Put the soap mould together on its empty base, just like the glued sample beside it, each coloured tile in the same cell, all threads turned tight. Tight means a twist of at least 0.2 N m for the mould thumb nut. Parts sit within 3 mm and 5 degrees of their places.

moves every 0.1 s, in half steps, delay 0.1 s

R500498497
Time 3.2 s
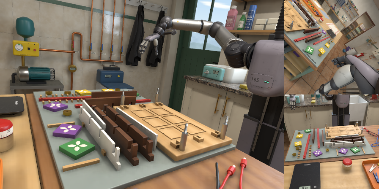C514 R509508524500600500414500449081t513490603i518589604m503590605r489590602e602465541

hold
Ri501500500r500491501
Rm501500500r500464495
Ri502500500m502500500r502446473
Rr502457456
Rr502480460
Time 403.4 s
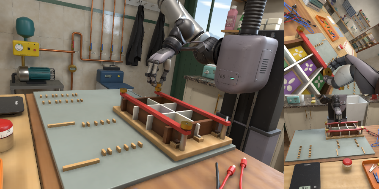C514 R517526401499600501424500435018t513524604i520556605m505554604r492536546e521449484

R614500433500446497500
R614500433500446497500
R614500433499444499500
R614498433499446499500
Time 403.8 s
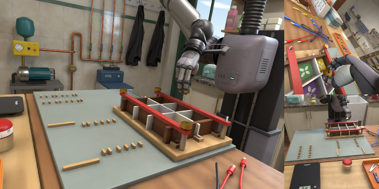C514 R537526390500600501450501414018t513524604i520556605m505554604r492536546e522447473

R613500434499446499500
R608508438499450499500
R597518443499454499500
R565530461499470499500
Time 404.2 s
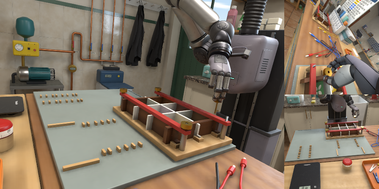C514 R557527379500600501480501402018t513524604i520556605m505554604r492536546e525446459

R531536480499484499500t501518494
R509528495
hold
hold
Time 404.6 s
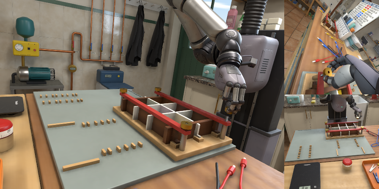C514 R563533375500600500491500400018t512524604i520555605m505554604r492536546e526449450

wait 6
R500500500
hold
hold
R500500500
hold
hold
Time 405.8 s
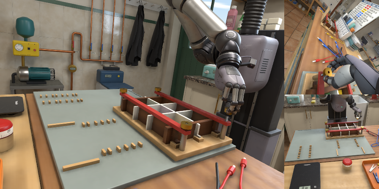C514 R562533375500600500491500400018t512524604i520555605m505554604r492536546e526449450

R497504500
R494508500500502500500
R496514498
R499518499
R501520499
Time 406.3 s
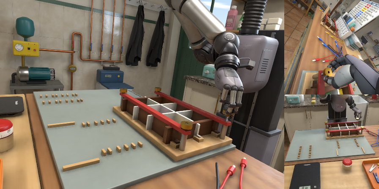C514 R562535375500600500490500401018t512524604i520555605m505554604r492536546e525450449

R501520499501508501500
R500514500501546501500
R500506497501590501500
R500502497500620500500e561494427
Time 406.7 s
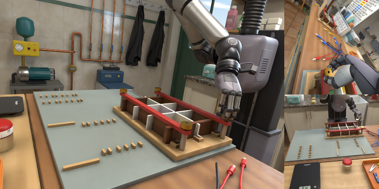C514 R562538375500600501474501403018t512524604i520555605m505553604r492536546e526451446

R500502497499632501500
R500502497500634503500t504519494m500494498
R499502496501636501500
R499502496501634501500e549538429
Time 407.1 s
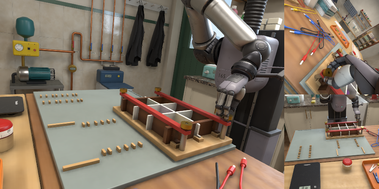C514 R562538375500600500413501451018t510523604i520554605m505553604r492536546e537450433

R499502496500634500500e515568433
R499502496501634501500e494588439
R499502496501634501500t507520494e487592447
R499502496501634501500e488586460
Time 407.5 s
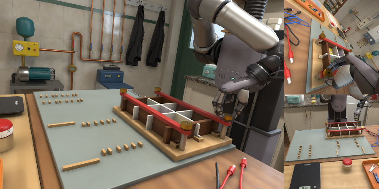C514 R562538375501600500405501532018t509523604i519554605m505554605r492536546e542460421

R497502497501634501500
R497502497501636501500
R496502496501636501500
R495502497500634500500t508519494m500492497
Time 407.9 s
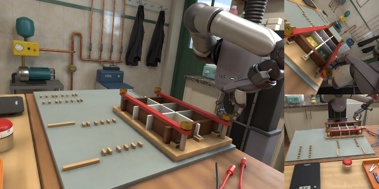C514 R562538375500600500459500591018t510524604i520555605m505555605r492536546e540472415

R495502497500634500500
R495502497500634500500
R493502498500636500500e428516548
R494502500500636500500t506517494i498488496m500491497e413530562
